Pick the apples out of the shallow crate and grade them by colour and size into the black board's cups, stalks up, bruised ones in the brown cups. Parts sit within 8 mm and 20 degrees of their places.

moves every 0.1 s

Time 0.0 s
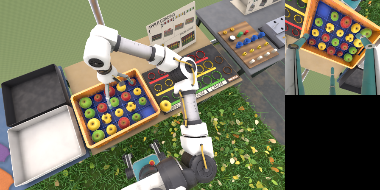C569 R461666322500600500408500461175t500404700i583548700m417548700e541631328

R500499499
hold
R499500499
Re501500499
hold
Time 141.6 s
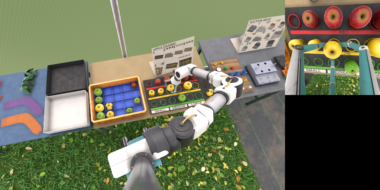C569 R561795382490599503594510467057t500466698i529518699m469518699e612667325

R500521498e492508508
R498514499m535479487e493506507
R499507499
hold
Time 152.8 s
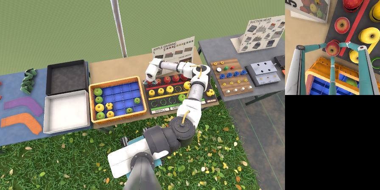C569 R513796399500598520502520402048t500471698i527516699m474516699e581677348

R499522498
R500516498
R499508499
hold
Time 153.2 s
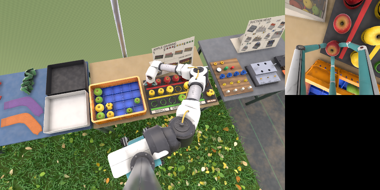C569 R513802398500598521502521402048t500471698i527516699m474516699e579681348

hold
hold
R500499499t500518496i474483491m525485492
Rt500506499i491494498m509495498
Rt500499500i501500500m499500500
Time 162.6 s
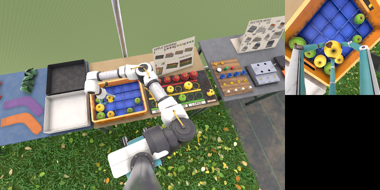C569 R431771349518598510544500410057t500466698i531519699m470518699e501677352

R547483542500499500500
R550492543500498500500
R551497542
R552501541500497499500
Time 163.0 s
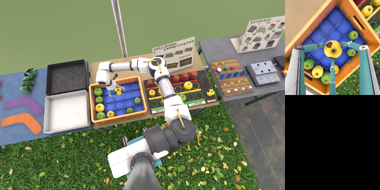C569 R448768365518598510546501411057t500466698i531519699m470518699e519672359

R553502540500497499500
R554503539500497499500
R555503537500497499500
R556503535500497499500
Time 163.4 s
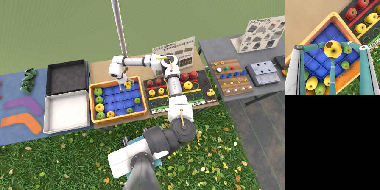C569 R468770379518598510550500413057t500466698i531519699m470518699e536671361

R557502534500497500500
R558502533500497500500
R559502531500496500500
R559502529t500523495i465479488m535481488
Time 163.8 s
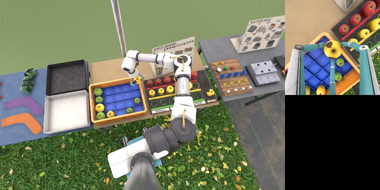C569 R488771391517598511553500415057t500466698i531519699m470518699e554669360

R560502527501497499500
R561502525501497500500e544493489
R563503523501496500500
R563502522500496500500
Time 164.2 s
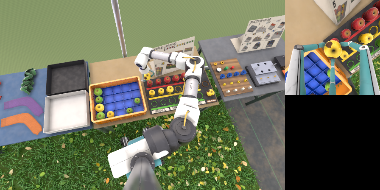C569 R510773400517598512557500418057t500466698i531518699m470518699e569667356

R564502520500496500500
R564502518500497499500
R565502515501497499500
R565502513501497500500
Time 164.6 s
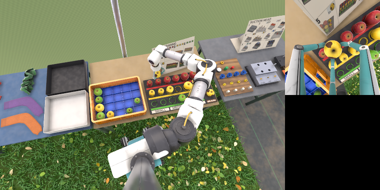C569 R532774407517598513560500420057t500466698i531518699m470518699e583666350

R566502511500497500500
R567502509500496500500
R567502507
R567502504501496500500e530496477
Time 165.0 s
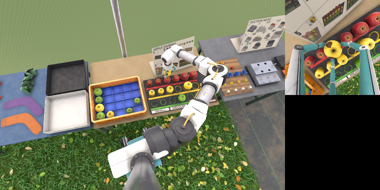C569 R556776411516598513563500423057t500466698i531518699m470518699e596665341

R567502502e527495478
R567502501500497500500
R567502499500497500500
R567502497500496499500
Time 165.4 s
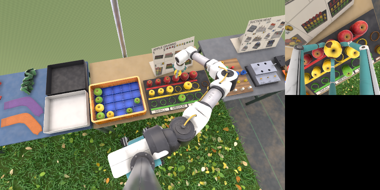C569 R579777412515598513566500425057t500466698i531518699m471518699e605663333

R567502495501496499500
R566502493
R567501491501497500500
R566501490
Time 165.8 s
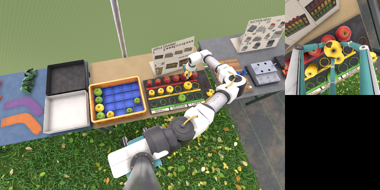C569 R603779410515598515570500428057t500466698i531518699m471518699e612662325

R567501488500497500500
R566502486
R565503484
R564506483501499500500
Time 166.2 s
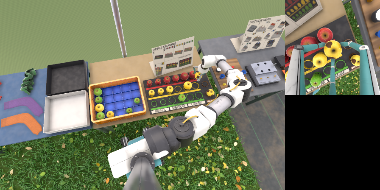C569 R626780406514598514571500430057t500466698i531518699m471518699e617662318

R562510483
R557516483
R549522485
R534529488
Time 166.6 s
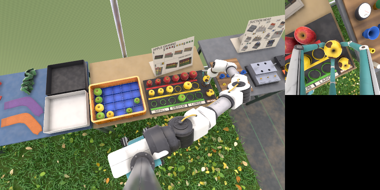C569 R646788401514598515572500430057t500466698i531518699m471518699e617664317

R520533492
R507532495
R501528497
R499521497
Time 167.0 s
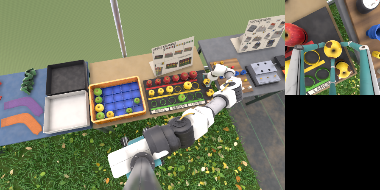C569 R650799400514598515572501430057t500466698i531518699m471518699e614673320

R498514497i464479487m533480488
R498506497500500499500
R498501498
hold
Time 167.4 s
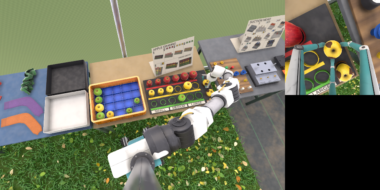C569 R650802400515598515572500430057t500465698i531518699m470517699e612676321

hold
Rt500518497i474484492m526486492
Rt500506499i491495498m509495498
Rt500499500i500501500m499500500
